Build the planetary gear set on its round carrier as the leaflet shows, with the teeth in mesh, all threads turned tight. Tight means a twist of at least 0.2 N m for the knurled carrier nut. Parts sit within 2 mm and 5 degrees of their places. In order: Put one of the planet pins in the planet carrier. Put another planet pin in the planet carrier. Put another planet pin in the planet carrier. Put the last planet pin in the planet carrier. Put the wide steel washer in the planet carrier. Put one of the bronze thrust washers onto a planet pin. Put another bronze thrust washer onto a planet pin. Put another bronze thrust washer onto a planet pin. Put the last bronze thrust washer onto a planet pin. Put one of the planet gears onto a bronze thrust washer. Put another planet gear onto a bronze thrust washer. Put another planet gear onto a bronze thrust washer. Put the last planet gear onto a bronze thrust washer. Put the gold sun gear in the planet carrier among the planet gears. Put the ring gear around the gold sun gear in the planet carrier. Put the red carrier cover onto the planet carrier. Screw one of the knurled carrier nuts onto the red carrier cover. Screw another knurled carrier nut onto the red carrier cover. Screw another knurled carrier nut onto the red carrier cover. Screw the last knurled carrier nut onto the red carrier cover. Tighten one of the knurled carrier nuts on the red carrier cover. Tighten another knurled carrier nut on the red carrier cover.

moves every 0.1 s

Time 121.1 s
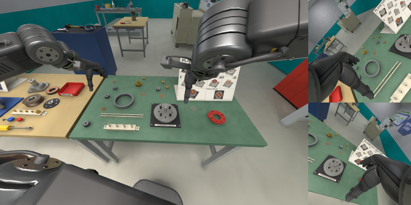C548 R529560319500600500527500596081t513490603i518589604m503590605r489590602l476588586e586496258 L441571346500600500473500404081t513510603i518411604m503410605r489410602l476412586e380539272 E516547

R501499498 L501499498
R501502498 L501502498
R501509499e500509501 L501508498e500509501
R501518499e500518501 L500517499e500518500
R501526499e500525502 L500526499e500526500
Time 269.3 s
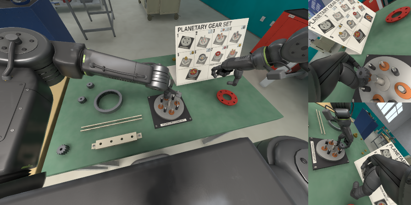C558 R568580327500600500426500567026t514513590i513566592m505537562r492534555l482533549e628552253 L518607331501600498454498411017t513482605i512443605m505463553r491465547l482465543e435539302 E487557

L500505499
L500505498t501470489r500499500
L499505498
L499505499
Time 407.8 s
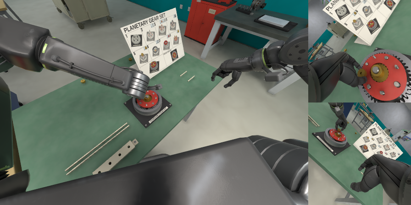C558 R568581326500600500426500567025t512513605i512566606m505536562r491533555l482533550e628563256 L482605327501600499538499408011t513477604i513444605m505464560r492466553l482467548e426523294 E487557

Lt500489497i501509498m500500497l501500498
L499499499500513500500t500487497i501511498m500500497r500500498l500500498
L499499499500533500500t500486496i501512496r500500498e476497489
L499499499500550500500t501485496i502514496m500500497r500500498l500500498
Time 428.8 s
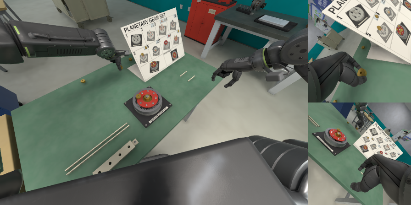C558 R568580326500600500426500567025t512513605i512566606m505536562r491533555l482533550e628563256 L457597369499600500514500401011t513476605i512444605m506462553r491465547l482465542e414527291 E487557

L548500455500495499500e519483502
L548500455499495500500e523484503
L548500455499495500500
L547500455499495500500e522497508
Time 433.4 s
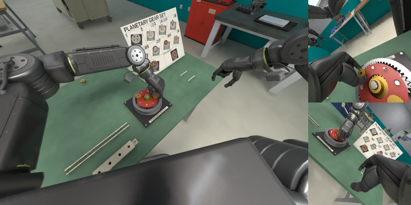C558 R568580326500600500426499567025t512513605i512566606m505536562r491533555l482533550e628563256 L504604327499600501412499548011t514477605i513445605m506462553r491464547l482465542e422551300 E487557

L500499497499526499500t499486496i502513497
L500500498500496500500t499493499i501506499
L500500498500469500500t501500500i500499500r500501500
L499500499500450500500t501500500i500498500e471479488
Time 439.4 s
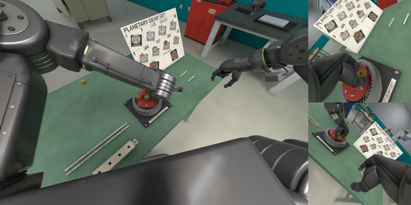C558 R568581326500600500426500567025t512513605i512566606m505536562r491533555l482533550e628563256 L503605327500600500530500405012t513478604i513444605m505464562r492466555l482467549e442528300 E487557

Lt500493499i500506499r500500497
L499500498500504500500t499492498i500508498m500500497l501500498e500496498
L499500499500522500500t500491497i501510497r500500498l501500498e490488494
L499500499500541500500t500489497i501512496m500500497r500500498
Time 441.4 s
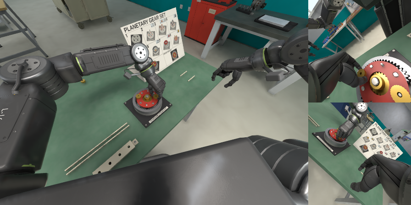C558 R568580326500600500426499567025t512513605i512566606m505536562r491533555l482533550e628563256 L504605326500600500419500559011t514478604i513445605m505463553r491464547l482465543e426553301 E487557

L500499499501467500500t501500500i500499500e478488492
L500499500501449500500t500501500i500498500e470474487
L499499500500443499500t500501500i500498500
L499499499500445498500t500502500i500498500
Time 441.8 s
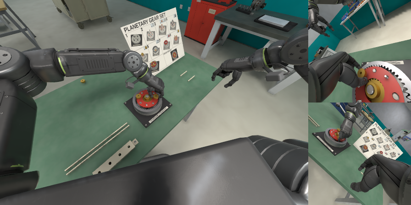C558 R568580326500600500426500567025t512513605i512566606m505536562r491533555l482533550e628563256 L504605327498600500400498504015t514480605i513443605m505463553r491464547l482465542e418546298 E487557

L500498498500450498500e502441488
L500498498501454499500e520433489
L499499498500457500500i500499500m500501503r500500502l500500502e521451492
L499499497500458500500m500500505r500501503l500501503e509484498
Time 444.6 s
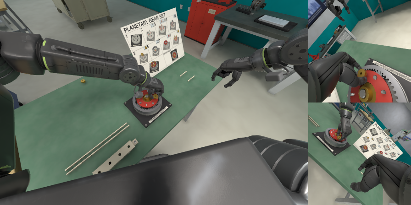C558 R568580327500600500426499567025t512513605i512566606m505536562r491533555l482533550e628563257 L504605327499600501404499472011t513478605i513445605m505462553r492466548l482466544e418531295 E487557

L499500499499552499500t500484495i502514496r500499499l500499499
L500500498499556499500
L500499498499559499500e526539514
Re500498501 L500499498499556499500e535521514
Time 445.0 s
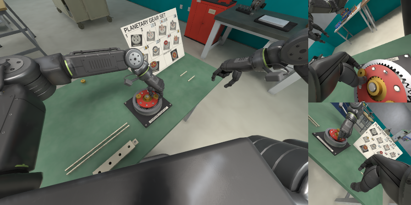C558 R568581327500600500426499567025t512513605i512566606m505536562r491533555l482533550e628564256 L504605327499600501407499538011t513477604i513445605m505462553r492465548l482465543e419551299 E487557

L500499498499540499500
L500499498499517499500t499489497i502512497r500499499
L500499498499487500500t500496499i501504499r500499500e492494497
L500499499500462501500t500499500i500499500r500501500
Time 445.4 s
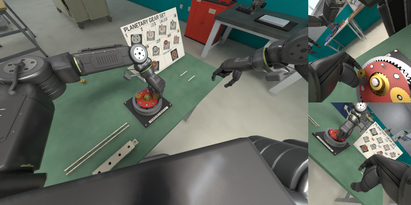C558 R568580326500600500426499567025t512513605i512566606m505536562r491533555l482533550e628563256 L504605326500600500413500550012t513479605i513445605m505462553r492464547l482465543e425553301 E487557

L499499499500447501500t500501500i499498500r500501500
L499499499500443500500t501501500i500497500e476463486
L500499499500446499500t501502500i500497500
L500499498501451498500e508438489
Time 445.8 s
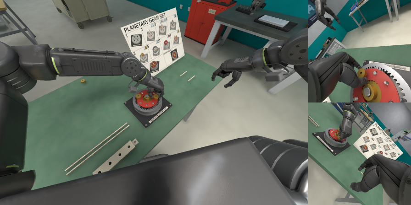C558 R568580326500600500426499567025t512513605i512566606m505536562r491533555l482533550e628563256 L504605327499600500401499485016t513480605i513441605m505462553r492465547l482465543e417541296 E487557

L499498498501455499500e521435489
L498499497500458499500e518458493
L499499497499458499500r500500501e507491499
L499499499500454499500m500501504r500501503l501502502
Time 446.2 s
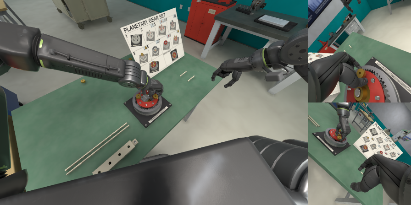C558 R568580327499600500426499567025t512513605i512566606m505536562r491533555l482533550e628563256 L503605326499600499422498438017t513481605i513440605m505462553r492465548l482465543e421526294 E487557

L499498501501448499500m500500505l500501505
L500498501502443500500m500500505r500501506l500501504
L501498500501441500500m500500505e536503513
L500499500501441500500t500494500i500506500m500501505r500500505l501500503e548492510
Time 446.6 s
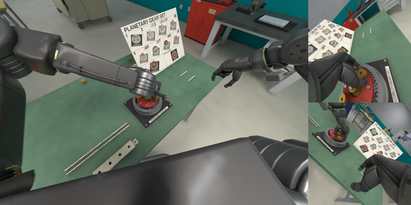C558 R568580326500600500426500567025t512513605i512566606m505536562r491533555l482533550e628563256 L504605327501600499478499402017t513481605i513440605m505463560r492467554l482467547e427529297 E487557

L499499500501441501500e553490508
L498499499501451501500i500506500m500500502
L499499498501470501500t500498499i500502499l500500501
Lt502492498i501507498m500500499r500500499
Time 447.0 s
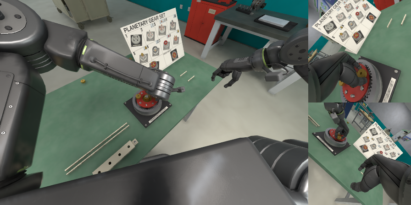C558 R568581327500600500426499567025t512513605i512566606m505536562r491533555l482533550e628563256 L503605327501600500529500404013t512479605i513444606m505464562r492466556l482467550e441527300 E487557

Lt503487496i502513496m500500497r500500497l500500498
Lt503483495i502516495
Lm500500497
L500499499500510500500t502485496m500500497r500500498l500500498e496493497
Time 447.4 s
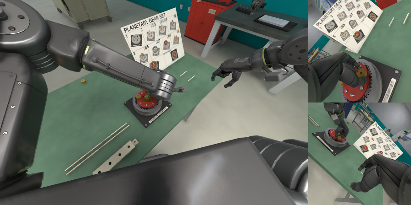C558 R568581326500600500426499567025t512513605i512566606m505536562r491533555l482533550e628563256 L504605327500600500530500404010t512477604i513445605m505463559r492467553l482467548e442528300 E487557

L500499499500529500500r500500498e482490494
L499499499500547500500m500500497r500500498l500500498
L499499499500556500500r500500498l501499498
L499499499500559500500
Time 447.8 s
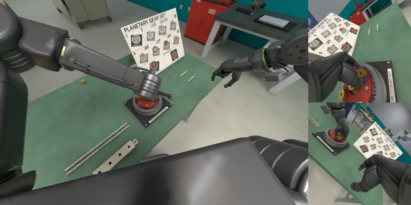C558 R568580327500600500426499567025t512513605i512566606m505536562r491533555l482533550e628563256 L504605327500600500476500403011t513478604i513445605m506463556r492467550l483466545e433525297 E487557

L500499499500559500500m500500498r500500498l500499498
L500499498500556499500
L499499498499551499500e487493492
L500499498500546499500m500499498r499499499l500499499e491500496
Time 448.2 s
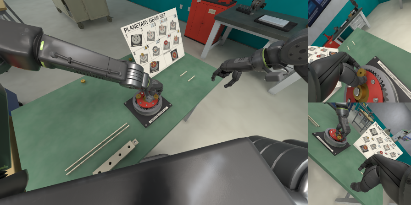C558 R568581326499600500426499567025t512513605i512566606m505536562r491533555l482533550e628563256 L504605326498600499421498439010t513477604i512444605m506463554r492467549l482466544e423525294 E487557

L501498499500544498500e480531503
L500499499500545498500e474559508
L499499499500548499500
L499499499500553499500r500499499
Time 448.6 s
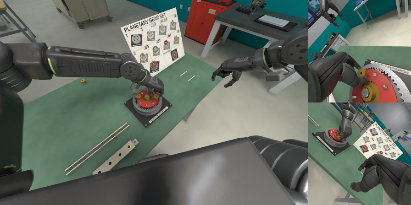C558 R568580326500600500426499567025t512513605i512566606m505536562r491533555l482533550e628563256 L504605327499600500401499490011t514478605i513445605m506462553r491466548l482465543e417539296 E488557

L500499498500557499500
L500499497499559499500e528537514
L499499497499553499500t498485495r500499499e534519514
Re499502503 L500499498499536499500
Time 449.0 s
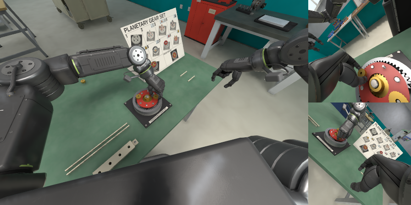C558 R568581326500600500426500567025t512513605i512566606m505536562r491533555l482533550e628563256 L504605326500600500415500553011t514478604i513445605m506462553r492465547l482465543e423554300 E487557

L500499498500511500500t499490497i501510497
L500499498501481501500t501497500i501502500e487491495
L499499499501458501500t501500500i500499500r500501500
L499499499501446501500t501501500i500498500e472469487
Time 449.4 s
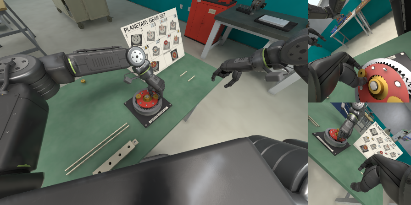C558 R568581326500600500426500567025t512513605i512566606m505536562r491533555l482533550e628564256 L504605327499600500405499532014t513480605i513444605m506462553r492465547l482465543e422551299 E487557

L499499499500444500500t502501500i500498500
L499499499500447499500t502502500i500497500e493447488
L500499499501452498500
L499499499501455499500t500501500r500500501e521439490
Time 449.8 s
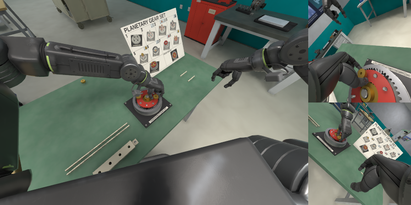C558 R568581326500600500426500567025t512513605i512566606m505536562r491533555l482533550e628564256 L504606327499600500405499469017t515482605i513441605m506462553r492465547l482465543e418535295 E487557

L499499497500458500500t499500500m500501503l500501501e514467494
L499499498500458499500m500500505r500501505l501503503e505496500
L499499500500453499500t499499500m500500506r500501504l500501503
L499498501501447499500t499499500m500500505l500501502
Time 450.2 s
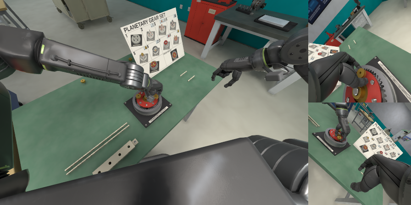C558 R568580327500600500426500567025t512513605i512566606m505536562r491533555l482533550e628564257 L504605327499600498434498425017t514481605i513441605m506463558r492466551l482467546e421528295 E487557

L500498500501443500500m500500505r500500502l500500502
L500498499502441500500t499498500i500502500r500500504l500501504e538500512
L500499499502440500500t499494500i500505500m500500503e551489509
L499499500501441501500i500505500
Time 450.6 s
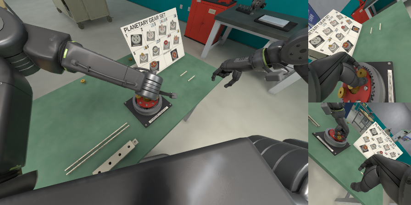C558 R568580326500600500426500567025t512513605i512566606m505536562r491533555l482533550e628564257 L504605327501600499499499400013t512479605i513443606m506463562r492466555l482468550e432528298 E487557

L499499499501455501500t500497500i500506500
L499499499500474501500t501495499i500504499
Lt503489497i501509497m500500498r500500499l501499499
Lt503484495i502514495m500500497r500500497l501500498
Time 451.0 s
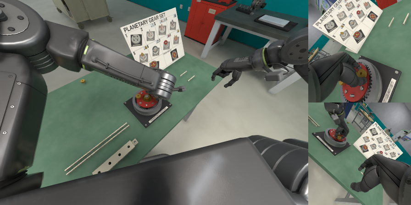C558 R568580326500600500426500567025t512513605i512566606m505536562r491533555l482533550e628563257 L503605327500600500530500405012t512478605i513445605m506463562r492466555l482467549e442528300 E487557

Lt503483495
Lt503482495i502514496m500500497l501500498
L499499499500514500500t503483495m500500497r500500498l501500498e495490496
L499499499500534500500r500500498
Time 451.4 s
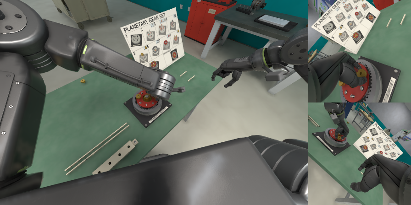C558 R568580326499600500426499567025t512513605i512566606m505536562r491533555l482533550e628564257 L503605327500600500522500402011t513478605i513445605m506463558r492466552l483467547e441527300 E487557

L499499499500550500500m500500497r500500498l500500498
L499499499500557500500
L500499499500559499500t501484495m500500497r500500498l500500498
L500499498500560499500
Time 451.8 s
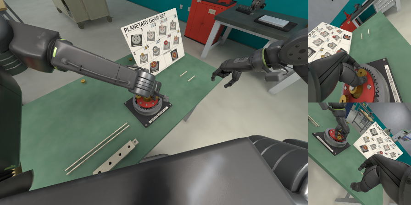C558 R568581327500600500426499567025t512513605i512566606m505536562r491533555l482533550e628564257 L504605327499600499456499410011t514477605i512445605m506463555r492467550l483467545e428527297 E487557

L500499498500556499500
L500499498500550499500t500484495i503515495m500499498r500499498l500499499
L500499499500545499500e491502497
L500498500501543498500
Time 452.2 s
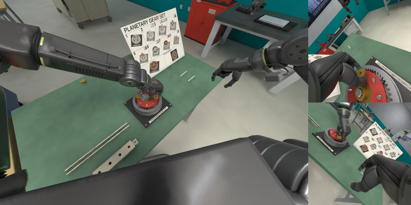C558 R568581326499600500426499567025t512513605i512566606m505536562r491533555l482533550e628564256 L504605327498600499412498452011t513477604i513445605m506462553r492466548l482466544e422525294 E487557

L500499499500543498500
L500499499500546499500
L500499498500551499500r499499499l500499499
L500499498500556499500e513549513
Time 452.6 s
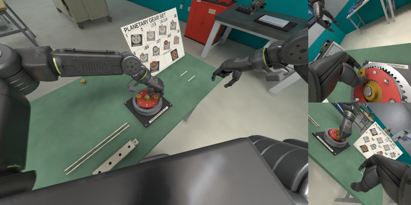C558 R568580326500600500426499567025t512513605i512566606m505536562r491533555l482533550e628564256 L504605327499600500400499507011t513477604i514445605m506462553r492465547l482466543e417543297 E487557

L500499498499559499500
L500499497499554499500
L500499497499536499500
L500499498500511500500t500489497i501510497r500499500
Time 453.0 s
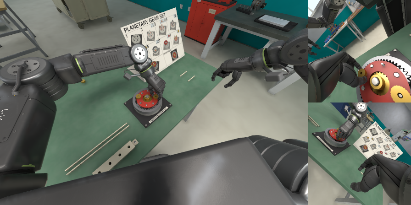C558 R568581326500600500426500567025t512513605i512566606m505536562r491533555l482533550e628564256 L504605326501600499419501558011t513478604i514445605m506462553r491465547l482465543e425554301 E487557

L499499498501481501500t500497500i500502500r500499500e488492496
L499499498501459502500t500501500i500499500r500501500
L499499499500446501500i500498500r500501500e472469487
L499499499500444499500t501501500i500498500
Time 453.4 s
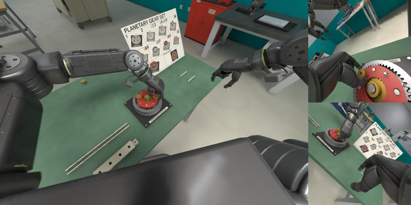C558 R568581326500600500426499567025t512513605i512566606m505536562r491533555l482533550e628564256 L504606327499600500401499515015t513480605i514443605m506462553r492465547l482465543e419549299 E487557

L499499499500447499500t501501500i500498500
L500498498500452499500i500498500e510437489
L499499498500456499500e521439490
L499499497500458500500e515466495
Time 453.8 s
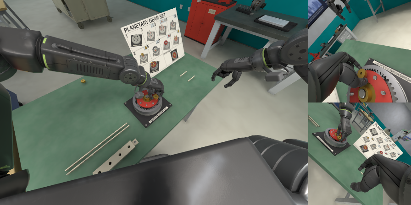C558 R568581326500600500426499567025t512513605i512566606m505536562r491533555l482533550e628564257 L504605327499600500410499457017t513481605i514441605m506462553r492465547l482465543e420529295 E488557

L499499498500458500500m500500501r500500501l500500501e503496500
L499499500501453499500m500501504r500502502l500501502
L499498501502447499500i499500500m500502506r500501505
L500498501502442499500t499500500m500501506r500500503l500501505e526508512
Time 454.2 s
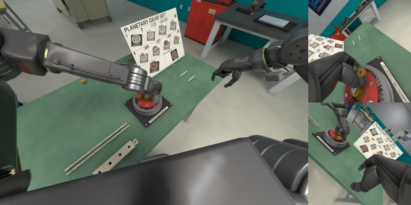C558 R568580326500600500426500567025t512513605i512566606m505536562r491533555l482533550e628564257 L504605326500600499448499415016t513481605i513441605m506464557r492467550l482466545e422529295 E487557

L500498500501440500500t499498500i499501500m499500506r500499506l501501506e539499512
L500499499501440500500t499494500i500505500e551488509
L499499499501441501500
L499499499501455501500t500494500i500506500
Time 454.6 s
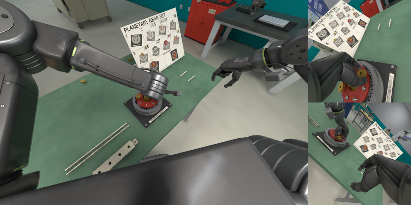C558 R568580327500600500426499567025t512513605i512566606m505536562r491533555l482533550e628564257 L503605327501600500516499401013t511479605i513444606m505463562r492466555l482467550e437527299 E487557

L499499499501474501500t501497499i500503499e521507505
L499499499500490501500t503491498i501508498m500500499r500500499l500500499
Lt504485496i502513496m500500497r500500497l500500498
Lt504483495i502515495
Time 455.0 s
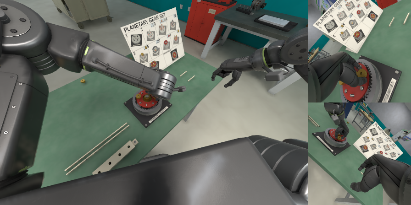C558 R568580326500600500426500567025t512513605i512566606m505536562r491533555l482533550e628563257 L504605327500600500530500405011t512478605i513445605m505463560r492466553l482467549e442529300 E487557

Lt503482494i502515495m500500497l501500498
L500499499500514500500t503482495m500500497r500500498l501500498e496487495
L500499499500534500500r500500498
L499499499500550500500t503483495m500500497r500500498l500500498
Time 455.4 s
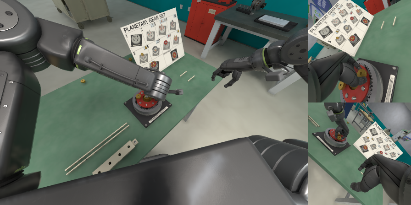C558 R568580327499600500426499567025t512513605i512566606m505536562r491533555l482533550e628564257 L504605327500600500507500400011t512478605i513445605m505463557r492466551l483467547e439526299 E487557

L499499499500557500500
L500499498500559499500m500500498r500500498l500500498
L500499498500559499500t501483495m500500498r500500498
L500499498500556499500
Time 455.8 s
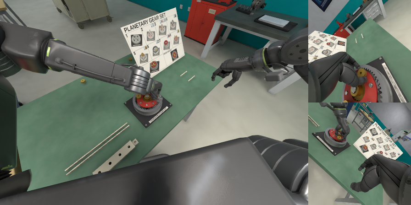C558 R568580326500600500426500567025t512513605i512566606m505536562r491533555l482533550e628564256 L504605327499600499440499420010t513477605i512445605m505463554r492466549l482467545e425527295 E487557

L500499498500550499500t500483495m500499498r500499498l500499498
L500499499500545499500e492501497
L500498499500543499500
L500499499500543498500
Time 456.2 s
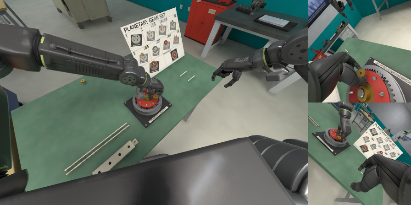C558 R568580326499600500426499567025t512513605i512566606m505536562r491533555l482533550e628564257 L504605327499600500407499463011t512477605i512445605m505462553r492465547l482466543e420527294 E487557

L500499499500545499500
L500499499500551499500r499499499l500499500
L500499498500556499500e514550514
L500499497499559499500
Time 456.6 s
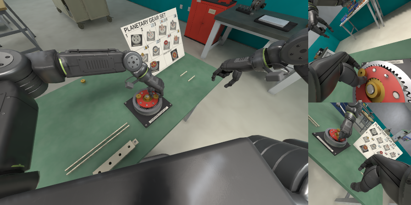C558 R568581326500600500426499567025t512513605i512566606m505536562r491533555l482533550e628564256 L504606327499600501403499524011t513477605i512445605m505462553r491464547l482465543e418547298 E487557

L500499497499554499500
L500499497499536500500
L500499498500512500500t500489497i502510497
L500499498500482501500t500497500i501502500e488492495
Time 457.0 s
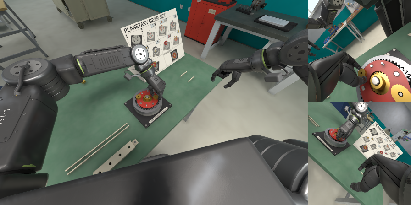C558 R568581326500600500426500567025t512513605i512566606m505536562r491533555l482533550e628564256 L504606326501600500418501557012t514478605i513445605m505462553r491464547l482465543e426555301 E487557

L499499498500459501500t500501500i500499500
L499499498500446501500t500501500i499498500e472469487
L499499499500443500500t501501500i499498500
L499499499500447499500t501501500i500497500
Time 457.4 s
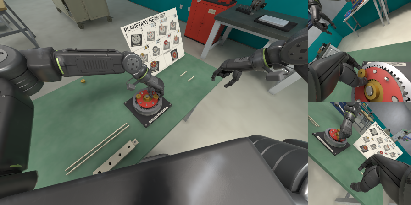C558 R568580326500600500426500567025t512513605i512566606m505536562r491533555l482533550e628564257 L504605327499600500400499498015t513480605i512443605m505462553r491464547l482465543e418544297 E487557

L499499498500452499500t501502500
L499499498500456499500e520441490
L499499497500458500500e515466495
L499499498500458500500t500500499m500501504r500500503l500500501e506496501
